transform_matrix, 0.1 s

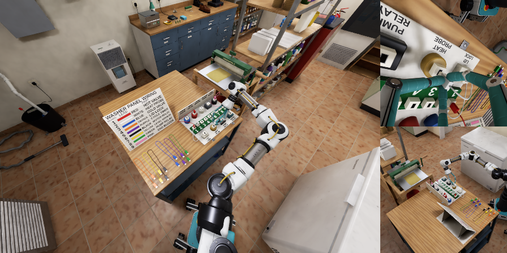R 179 -695 81, 31 50 -81, 40 70 59, 7, tips 0 -4 198, 11 5 199, -12 5 199. Base. Head -71 56. Camera 177 -80 902, 18 -53 -83, -95 -32 0
matrix: -0.861 0.405 0.306 0.179 0.508 0.700 0.502 -0.695 -0.011 0.588 -0.809 0.081; gripper: 0.007; thumb: 0.000 -0.004 0.198; index: 0.011 0.005 0.199; middle: -0.012 0.005 0.199
base: 0.000 0.000 0.000
head: -1.246 0.975

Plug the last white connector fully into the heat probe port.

matrix: -0.864 0.398 0.309 0.180 0.503 0.696 0.512 -0.693 -0.011 0.598 -0.801 0.076; gripper: 0.006; thumb: 0.000 -0.001 0.197; index: -0.013 0.000 0.189; middle: 0.014 0.000 0.189
